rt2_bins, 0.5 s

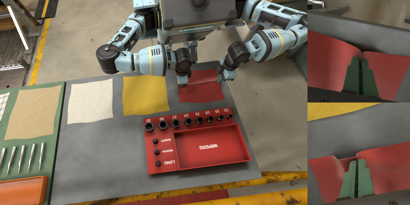R 406 -106 40, -1 7 -100, -100 6 1, 2. L 415 106 40, 1 -6 -100, 100 -5 1, 3. Base. Camera 829 -268 775, -42 0 -91, 13 99 -6

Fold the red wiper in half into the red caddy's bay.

0 128 128 159 128 128 131 246 127 128 158 129 128 130 245 128 128 128
